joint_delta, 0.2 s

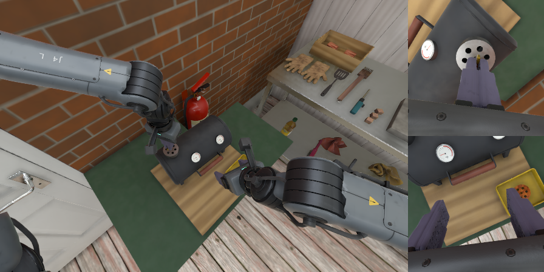R joints 99 26 -96 124 -59 -18 -49, 421 38 291, 33 44 -84, 80 -60 0, 77. L joints -46 137 40 122 -60 17 166, 420 266 273, 0 0 -100, -10 99 0, 3. Torso joints 558. Base. Camera 221 30 796, 47 23 -85, 44 -90 0

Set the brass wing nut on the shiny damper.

L491501497499506491501498 B500500500
